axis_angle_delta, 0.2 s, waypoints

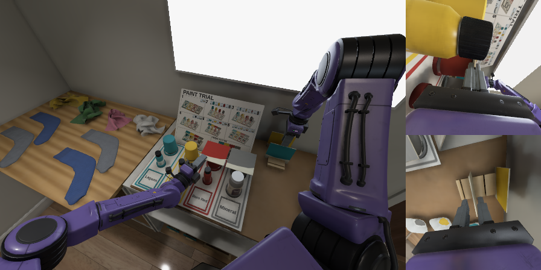R 376 -601 158, 0 0 -100, 64 -77 0, 22. L 497 -241 117, 42 -91 0, 0 0 100, 2. Base. Camera 122 -39 684, 63 -33 -70, -47 -88 0

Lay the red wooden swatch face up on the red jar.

right position: 0.0 -0.1 -1.9
left position: -0.1 0.0 0.0; gripper: 1.3
base: 0.0 0.0 0.0
